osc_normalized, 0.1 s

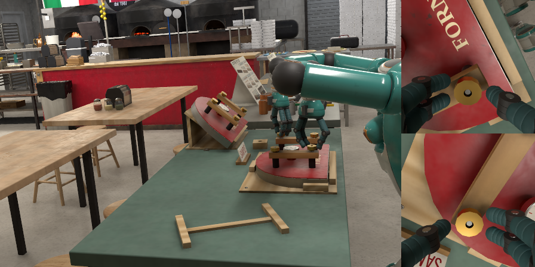R 470 -221 117, 1 1 -100, -54 84 0, 36, tips 0 -27 145, 12 27 146, -12 26 147. L 350 -34 116, 1 -2 -100, -84 55 -2, 37, tips 0 27 145, 12 -26 147, -12 -26 147. Base. Camera 285 1494 522, 27 -94 -22, -96 -26 -8

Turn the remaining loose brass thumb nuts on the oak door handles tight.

[0.000, 0.000, 0.000, 0.001, 0.000, 0.332, 0.42, 0.000, 0.000, 0.000, 0.000, 0.000, 0.000, 0.000, 0.000, 0.000, 0.003, 0.003, 0.000, -0.002, 0.006, 0.320, 0.42, 0.000, 0.000, 0.000, 0.000, 0.000, 0.000, 0.000, 0.000, 0.000, 0.000, 0.000, 0.000]
